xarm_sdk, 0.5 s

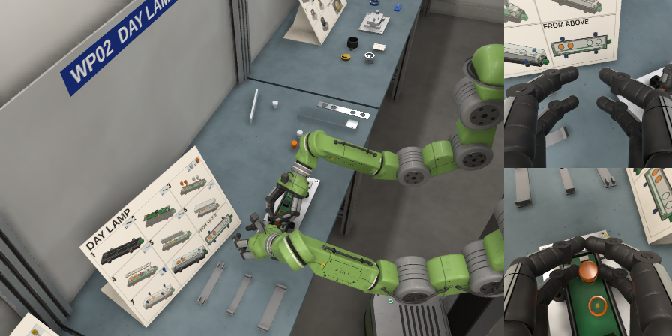R 611 -49 62, 45 65 -61, 82 -57 0, 0, tips 18 -9 143, 18 4 141, -18 17 146, -18 -17 146. L 686 61 117, 54 -54 -64, -71 -71 1, 21, tips 18 19 147, 18 -18 147, -18 -18 146, -18 18 147. Base. Camera 568 762 1172, 9 -67 -74, -100 -8 -5
right.set_servo_cartesian([610.6, -49.1, 62.3, -179.6, -52.4, 54.9])
right.set_gripper_position(0)
right.move_thumb(18.4, -9.4, 143.2)
right.move_index(18.4, 4.4, 141.4)
right.move_middle(-18.4, 16.7, 145.7)
right.move_ring(-18.4, -16.9, 145.9)
left.set_servo_cartesian([685.8, 61.4, 116.6, 179.5, -50.1, -44.5])
left.set_gripper_position(139)
left.move_thumb(18.4, 18.6, 146.6)
left.move_index(18.4, -18.0, 146.7)
left.move_middle(-18.4, -18.1, 146.5)
left.move_ring(-18.4, 18.4, 146.6)
base.move(0.0, 0.0, 0.0)

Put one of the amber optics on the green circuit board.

right.set_servo_cartesian([610.6, -49.0, 62.4, -179.6, -52.4, 54.8])
right.set_gripper_position(191)
right.move_thumb(18.4, -24.0, 147.2)
right.move_index(18.4, 24.1, 146.6)
right.move_middle(-18.4, 23.9, 146.6)
right.move_ring(-18.4, -24.0, 146.9)
left.set_servo_cartesian([685.8, 61.5, 116.7, 179.5, -50.1, -44.5])
left.set_gripper_position(142)
left.move_thumb(18.4, 18.9, 146.4)
left.move_index(18.4, -18.3, 146.8)
left.move_middle(-18.4, -18.9, 146.8)
left.move_ring(-18.4, 18.9, 146.2)
base.move(0.1, 0.0, 0.0)
